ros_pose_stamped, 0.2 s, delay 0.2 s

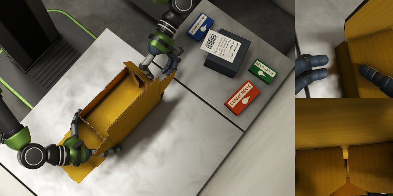R 519 -128 808, 0 83 -56, -100 0 0, 126, tips 0 -85 139, 12 85 140, -12 87 137. L 554 118 864, 42 -57 -71, -32 -82 47, 45, tips 0 32 129, 12 -31 130, -12 -31 131. Base. Camera 764 -189 2030, -16 19 -97, 76 65 1
right_pose: {position: {x: 0.5185, y: -0.1285, z: 0.8085}, orientation: {x: -0.623, y: 0.626, z: 0.332, w: 0.332}}
right_gripper: {position: 0.1261}
right_thumb: {thumb_x: 0.0000, thumb_y: -0.0847, thumb_z: 0.1393}
right_index: {index_x: 0.0115, index_y: 0.0850, index_z: 0.1396}
right_middle: {middle_x: -0.0115, middle_y: 0.0873, middle_z: 0.1368}
left_pose: {position: {x: 0.5537, y: 0.1180, z: 0.8642}, orientation: {x: 0.919, y: -0.095, z: 0.259, w: 0.283}}
left_gripper: {position: 0.0453}
left_thumb: {thumb_x: 0.0000, thumb_y: 0.0316, thumb_z: 0.1295}
left_index: {index_x: 0.0115, index_y: -0.0309, index_z: 0.1304}
left_middle: {middle_x: -0.0115, middle_y: -0.0308, middle_z: 0.1306}
base: {forward: 0.0000, left: 0.0000, turn_left: 0.000}

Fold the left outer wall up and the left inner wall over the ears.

right_pose: {position: {x: 0.5184, y: -0.1280, z: 0.8076}, orientation: {x: -0.623, y: 0.625, z: 0.332, w: 0.333}}
right_thumb: {thumb_x: 0.0000, thumb_y: -0.0693, thumb_z: 0.1459}
right_index: {index_x: 0.0115, index_y: 0.0635, index_z: 0.1482}
right_middle: {middle_x: -0.0115, middle_y: 0.0806, middle_z: 0.1407}
left_pose: {position: {x: 0.5570, y: 0.0818, z: 0.8508}, orientation: {x: 0.922, y: -0.091, z: 0.283, w: 0.250}}
left_gripper: {position: 0.0464}
left_thumb: {thumb_x: 0.0000, thumb_y: 0.0322, thumb_z: 0.1296}
left_index: {index_x: 0.0115, index_y: -0.0309, index_z: 0.1303}
left_middle: {middle_x: -0.0115, middle_y: -0.0311, middle_z: 0.1307}
base: {forward: 0.0002, left: -0.0001, turn_left: -0.001}
